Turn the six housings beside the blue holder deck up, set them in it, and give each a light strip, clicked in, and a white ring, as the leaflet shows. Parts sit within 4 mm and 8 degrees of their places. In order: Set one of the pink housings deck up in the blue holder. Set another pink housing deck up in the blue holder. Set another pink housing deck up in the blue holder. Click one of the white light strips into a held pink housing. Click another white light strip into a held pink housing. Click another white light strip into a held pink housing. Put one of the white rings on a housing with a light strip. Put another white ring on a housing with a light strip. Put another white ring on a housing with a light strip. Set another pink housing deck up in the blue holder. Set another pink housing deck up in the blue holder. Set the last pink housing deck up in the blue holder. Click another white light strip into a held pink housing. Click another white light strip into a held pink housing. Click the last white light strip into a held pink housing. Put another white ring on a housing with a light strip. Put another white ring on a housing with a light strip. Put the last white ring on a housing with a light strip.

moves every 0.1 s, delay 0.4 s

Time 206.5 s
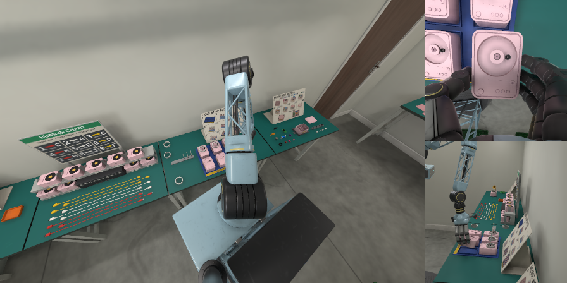C553 R558755413491598520592501539076t500449676i530549678m500549678r470549678e524579399

R499516499502500501500e499519505
Re501508501
hold
hold
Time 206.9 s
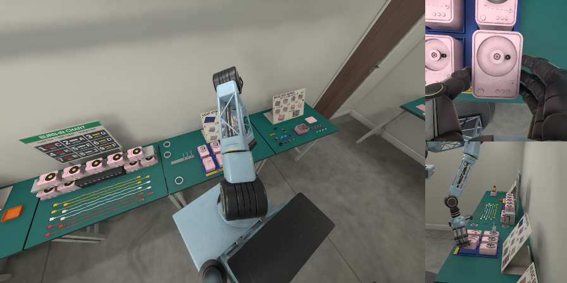C553 R555763412486593534593500537076t500449676i530549678m500549678r470549678e519594404

hold
R498502500
R498503499
R498504498
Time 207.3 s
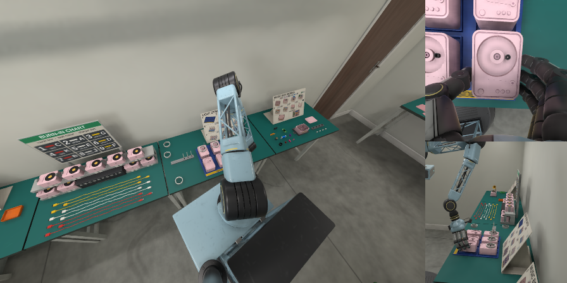C553 R554765412486593535593500537076t500449676i530549678m500549678r470549678e519595404

R498504498500501500500
R498505498
R499505499
R500505499
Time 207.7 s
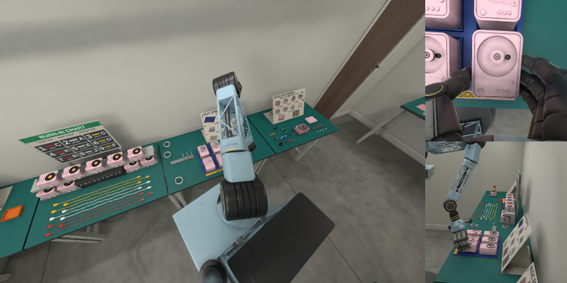C553 R554766412486593535593500537076t500449676i530549678m500549678r470549678e519597405

R500505500
R500505500
R500505500
R500505499
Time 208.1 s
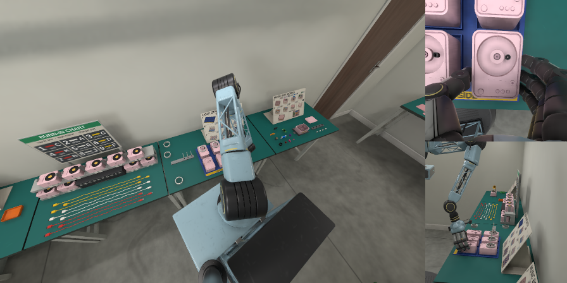C553 R553768411486593535593500537076t500449676i530549678m500549678r470549678e518598405

R500499500
R500499499
hold
hold
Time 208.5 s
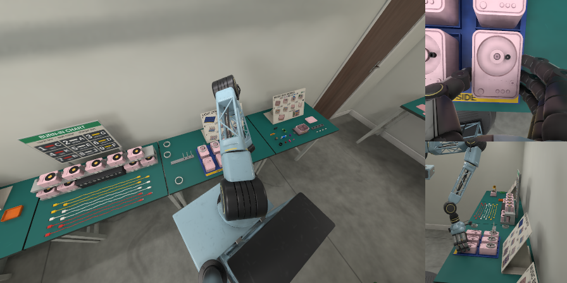C553 R553770411486593535593500537076t500449676i530549678m500549678r470549678e517601405

R500500500
hold
Rt500514498i500492499m500492499r500492499
R500499500t500503500i500498500m500498500r500498500
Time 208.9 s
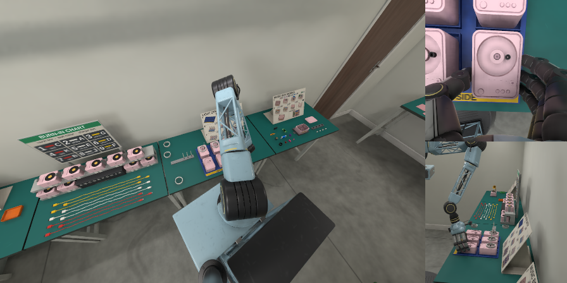C553 R553769411486593535593500537076t500449676i530549678m500549678r470549678e518600405

Rt500499500i500501500m500501500r500501500
hold
Ri500501500m500501500r500501500
Rt500499500i500501500m500501500r500501500
Rt500497500i500504500m500504500r500504500
Rt500492500i500508500m500508500r500508500
R500496500t500491500i500508500m500508500r500508500
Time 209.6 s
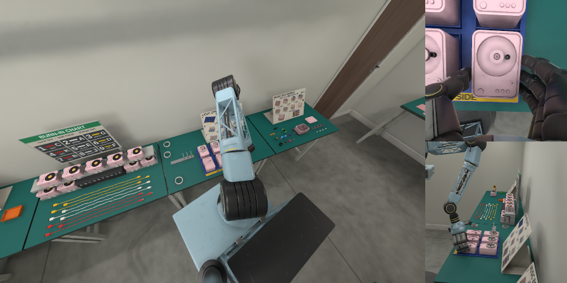C553 R553769411486593535593500536080t500447676i530550678m500550678r470550678e518600405

R500486499t500494500m500505500r500505500
R500477499
R500472500
R500475500
R500486501
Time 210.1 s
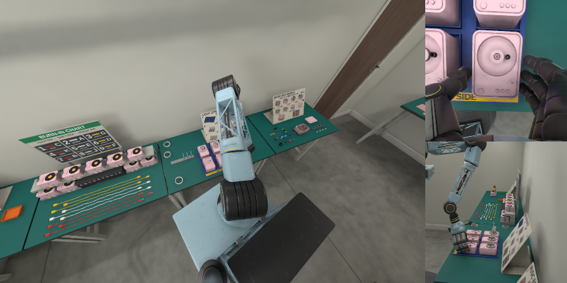C553 R553768411486593535593500536094t500440676i530558678m500558678r470558678e518598405

R500496500
hold
hold
Ri500501500m500501500r500502500
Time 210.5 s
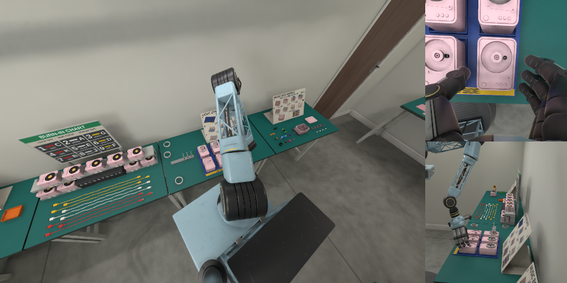C553 R553759411486593535593500536096t500439676i530559678m500559678r470559678e517590403

Rt500493502i500511500m500507501r500511500
Rt500483503i500537496m500518502r500537496
Rt500474501i500550489m500526500r500555485
Rt500476499i500546483m500523499r500549481
Ri500527486m500515498r500527485
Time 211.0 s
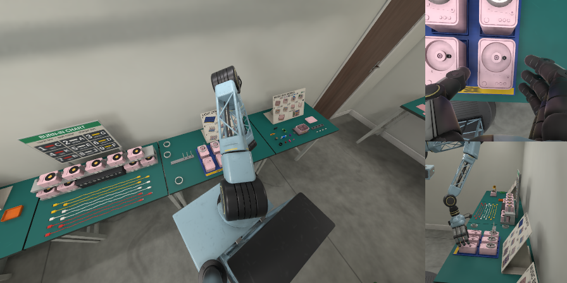C553 R553758411486593535593500536097t500439676i530560678m500559678r470560678e517588402

Ri500514490r500511492
Rt500496499i500509493r500507495
Ri500507495
R499495500500499500500t500501499m500497500r500503498
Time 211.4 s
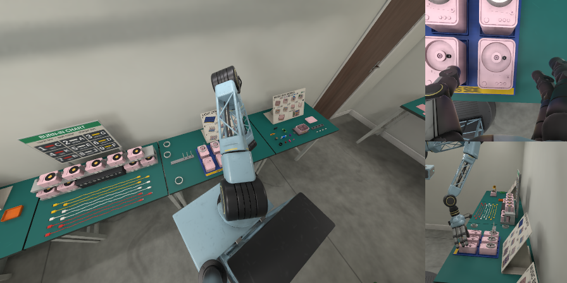C553 R553758411486593535593500536145t500416678i530607669m500584679r470610667e517588402

R494483500500497499500t500506500m500493500
R486473500499495499500t500509500m500491500
R474475500498491498500t500510500m500490500
R465482500497487498500t500510500m500490500e477475487
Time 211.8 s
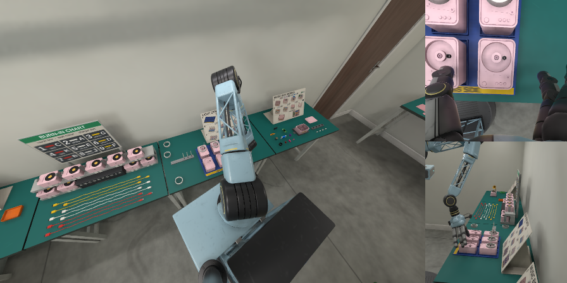C553 R553758411486593535593500537152t500408676i530624657m500591678r470625657e517588402

R461486501497485497500t500509500m500490500e474478487
R462486501497485497500t500507500m500490500e474479486
R462486500497485497500t500506499m500489500
R461488499497485497500t500506499m500489500
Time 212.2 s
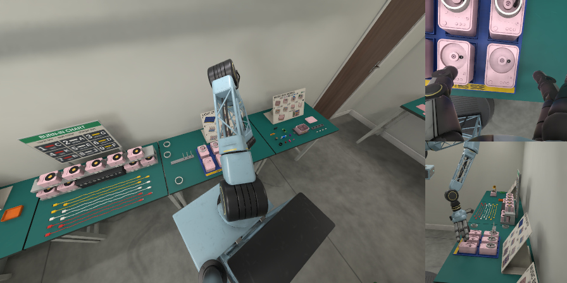C553 R546748411485594532589499546137t500418677i530625657m500579678r470625657e509577398

R461488500498485497500t500507499m500489500
R461490500498485497500t500508500m500489500
R461491500498485497500t500508500m500488500
R461492500498486497500t500509500m500488500
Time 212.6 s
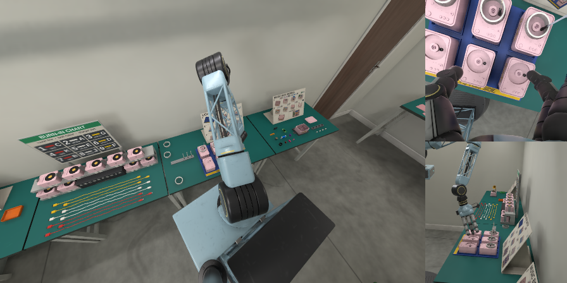C553 R532744411483595526579498562119t500426677i530625657m500568678r470625657e500570393

R461493500498486496500t500509500m500488500
R462494500499485496500t500509500m500489500
R461495500499485496500t500509500m500489500
R461496499499485497500t500509500m500488500
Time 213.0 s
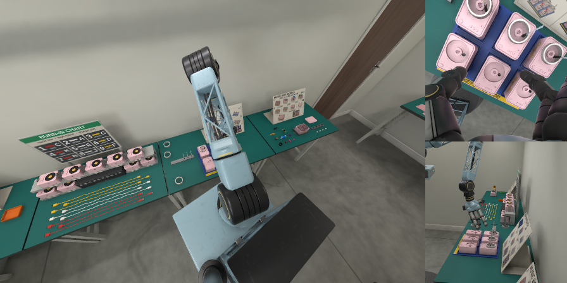C553 R516739411482597519563496578097t500434676i530625657m500554678r470625657e489564386

R462498499499485497500t500509500m500488500e485494488
R462499500500485496500t500510500m500488500e485495488
R461500500500485496500t500511500m500488500e483497488
R460500499500485496500t500512500m500494500e481499488
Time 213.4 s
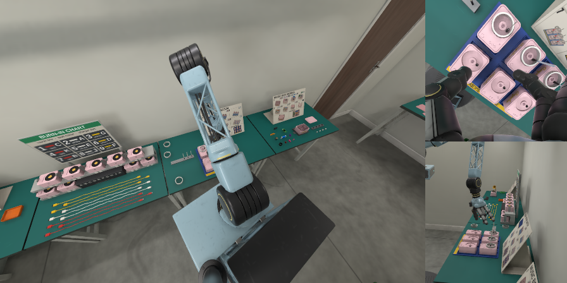C553 R497736411485598513542495590071t500445676i530625657m500539678r470625657e478559378

R461502499500486496500t500512500m500495500
R462503499501486496500t500512500
R462505499501485497500t500512500
R461505499501485497500m500498500
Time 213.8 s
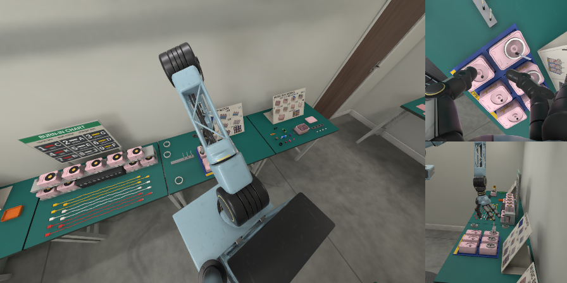C553 R481736410487599510521493597046t500456676i530625657m500525678r470625657e471557373

R461506499501485496500t500507498i500497503m500488496r500498501
R461507499502485496500t500502500i500499500m500500499r500500499e463514479
R461509499502485497500t500504500m500502500r500501499e465515479
R462509499502485497500i500501499m500506502
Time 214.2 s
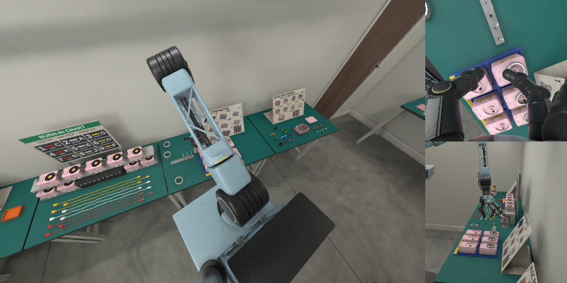C553 R468737410491599508502492600031t500468676i530625657m500522678r470625657e463559369

R465511499502486497500i500503497
R469513500502488497500i500503497
R480519500502493498500i500505496
R490521500501497500500
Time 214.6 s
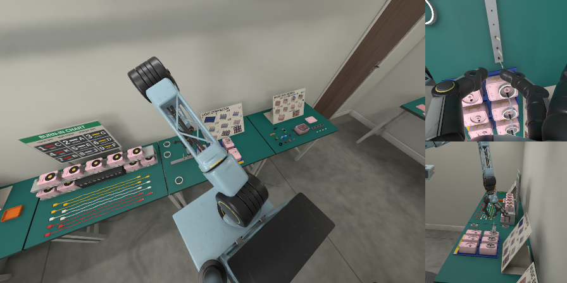C553 R450741410494599508477490597022t500474676i530620661m500520677r470625657e445566359

R498513500i500505496
Ri500504496
R500499499i500502498
hold
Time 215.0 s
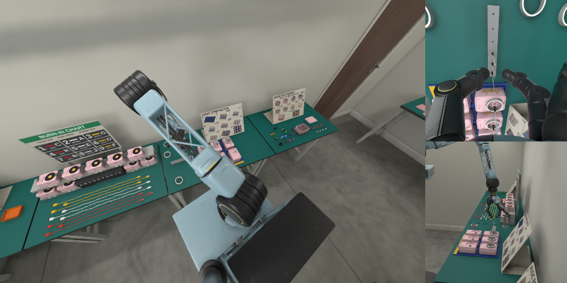C553 R439748410497599510463490592022t500476676i530621661m500521678r470625657e438574357

R500504500
R501515501
R501528500t500503500m500497500e503521516
R500539501t500505500m500495500
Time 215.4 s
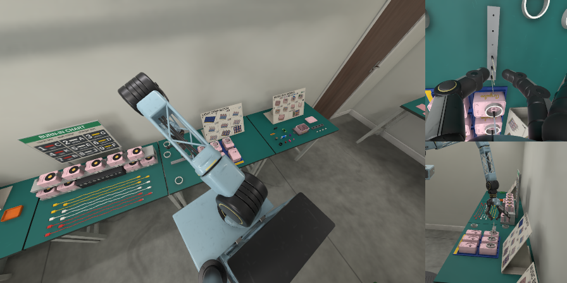C553 R438750410496599510463489592022t500476676i530625657m500521678r470625657e439574358

R500541500t500505500m500495500
R500531500t500505500m500495500
R501519500t500505500m500495500
Rt500505500m500495500
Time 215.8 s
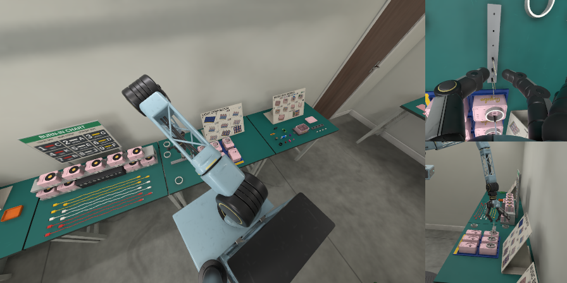C553 R438758410496599510463490592020t500477676i530625656m500520678r470625657e440582363

R500502500t500505500m500495500
Rt500505500m500495500
R500500500t500505500m500495500
Rt500505500
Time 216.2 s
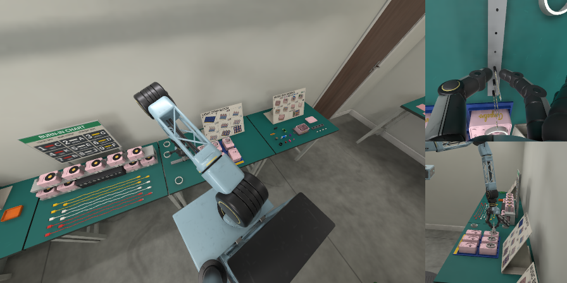C553 R439769410496599510463490592008t500483676i530625656m500514678r470625657e443590370

Rt500503498i500498502m500495497r500498501
Rt500505497i500493506m500489494r500493506
Rt500508495m500485492r500493506
R500498500t500508496i500493506r500492506
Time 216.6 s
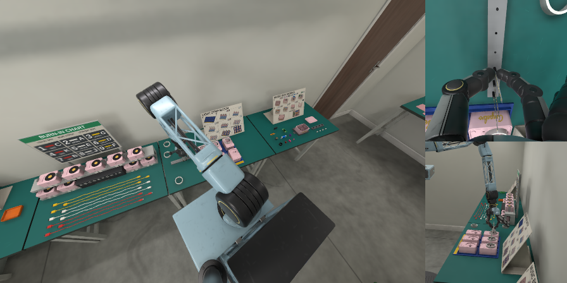C553 R438769410496599510463489592000t500488676i530625656m500509679r470625657e443590370

R500492500i500492506m500486494r500492506
R500484500t500508497i500492506r500492506
R500473500i500492506r500492505e491479482
R500464500i500492505r500492505e489473476
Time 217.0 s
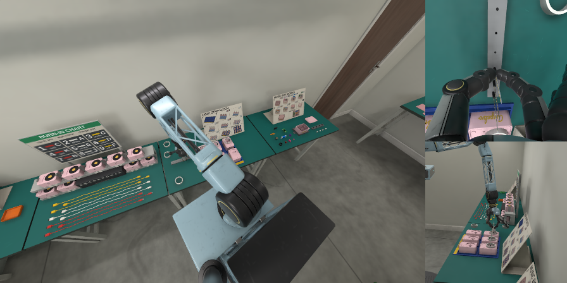C553 R438769410496599510463489592000t500489675i530619662m500508677r470619662e443589370

R501461499500499500500i500493504r500492505e490470474
R503462500500498499500i500496502r500492505e495471478
R510466501500496499500i500495503r500492504e503472486
R517470502500494500500i500494503m500487494r500493503e513473496
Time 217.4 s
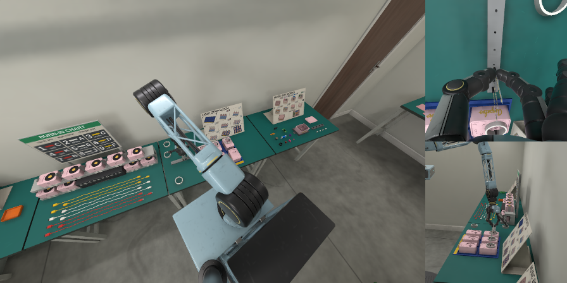C553 R438761410496599510463489592000t500488675i530611668m500508677r470609669e441581364

R527475503500490500500e525474508
R535479504500487499500r500496502e536475517
R541485505499484499500i500496501e545478525
R545489506499483500500e549482527
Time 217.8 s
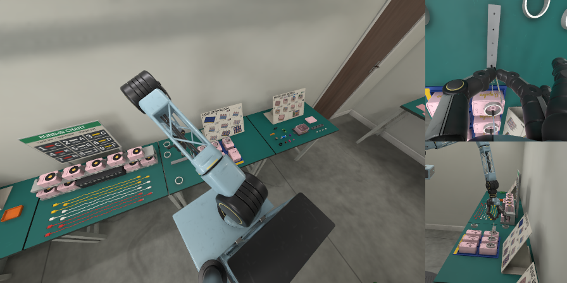C553 R441746410496599510459489591000t500488675i530603673m500508677r470599674e444569359

R547491506500483500500i500496501e549486526
R547493505500483500500e550488524
R547494505500482500500e552490523
R549497505499481500500e552493521
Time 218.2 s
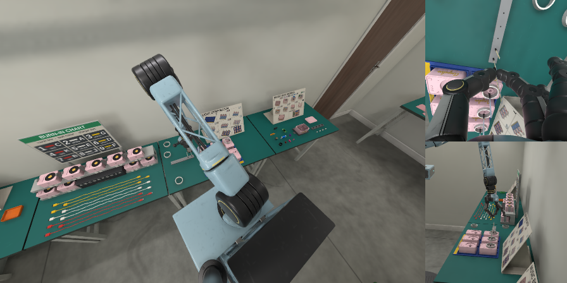C553 R456738412494599509442489580000t500489675i530597675m500508677r470595676e462559369

R550498506499481500500e552496519
R551499505499481500500e550498517
R552501506500481500500e549500515
R551503506500480500500
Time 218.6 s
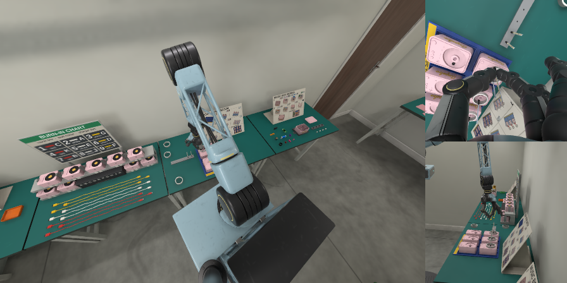C553 R475735414492599508423489563000t500489675i530594676m500508677r470594677e484555378

R552506506500481500500
R551507506500481500500
R551509506500481500500
R551510506500481499500
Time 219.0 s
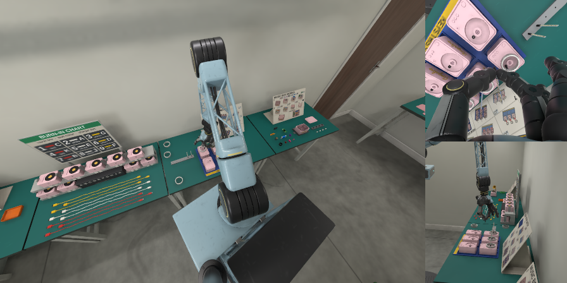C553 R496735416490599505408489538000t500489675i530594676m500508677r470594677e505554385

R552513506500481499500e536513509
R551515505500481500500e536516509
R551516506500481500500
R551518506500481499500
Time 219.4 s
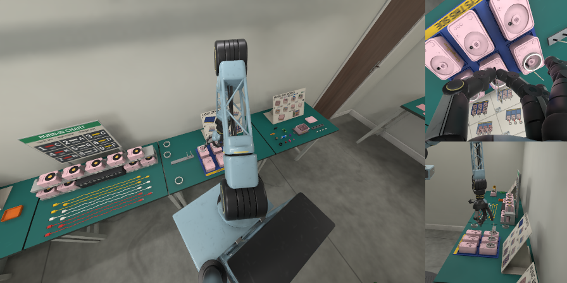C553 R515738418489599502402489514000t500489675i530594676m500508677r470594677e520557388

R548519506501481499500
R543520505501483500500
R530515503500489500500
R513506501
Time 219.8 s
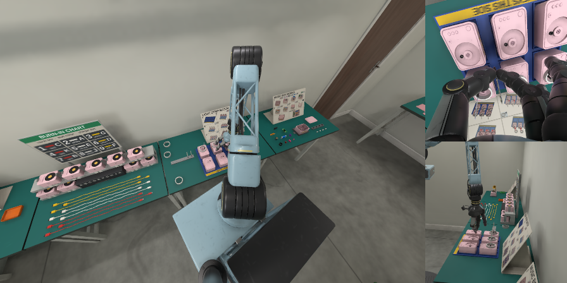C553 R539745420489599498402489483000t500489675i530594676m500508677r470594677e538565393

hold
hold
hold
R500502499
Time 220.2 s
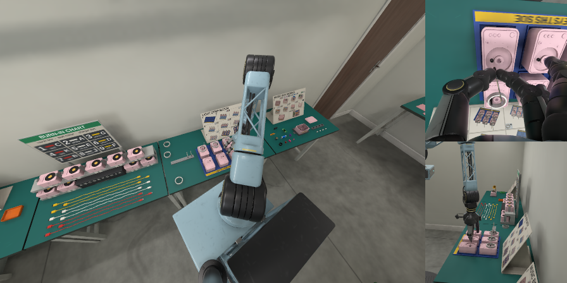C553 R554752422490599496408489463000t500489675i530594676m500508677r470594677e548572394

R499504498500499500500e508503500
R499505498
R501505498
R500506498
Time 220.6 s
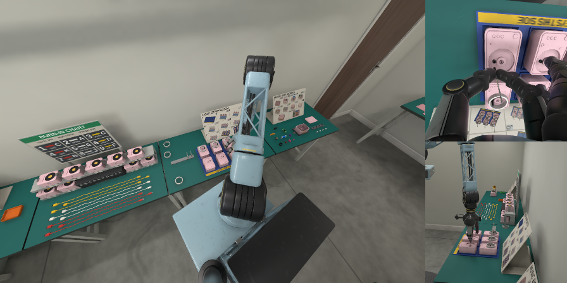C553 R554752422490599496408490463000t500489675i530594676m500508677r470594677e549572394

R499506499
R499506499
R500506500
R500506500
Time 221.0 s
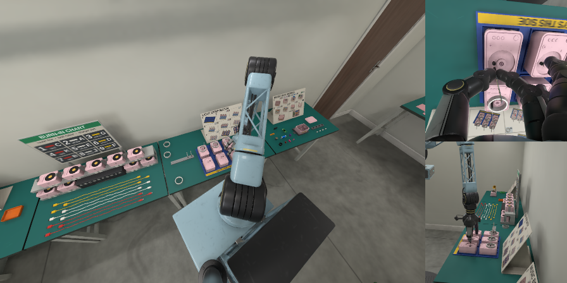C553 R554754421490599496408489462000t500489675i530594676m500508677r470594677e551574395

R500505500
R500505500
R500505500
R500505500
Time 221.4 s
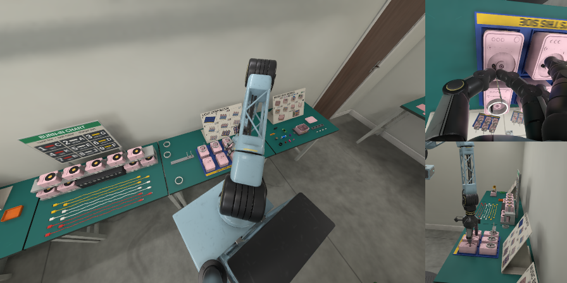C553 R554757421490599496408489462000t500489675i530594676m500508677r470594677e552576395

hold
hold
R500500500
hold
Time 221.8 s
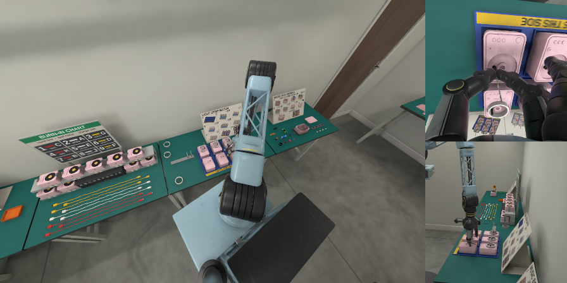C553 R554759421490599496408489462000t500489675i530594676m500508677r470594677e552578396

hold
hold
hold
hold
